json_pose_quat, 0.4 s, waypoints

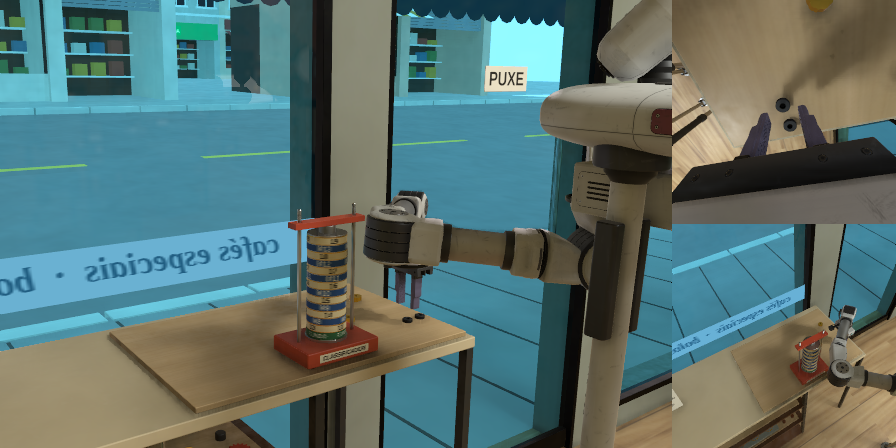R 721 5 63, 0 0 -100, 100 -1 0, 39. Base. Camera -449 1069 583, 79 -58 -21, -59 -81 1
{"arm": {"position": [0.721, 0.005, 0.063], "rotation": [0.000, 0.710, 0.705, 0.000], "gripper": 0.039}, "base": [0.000, 0.000, 0.000]}

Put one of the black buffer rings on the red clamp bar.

{"arm": {"position": [0.719, 0.005, 0.029]}}
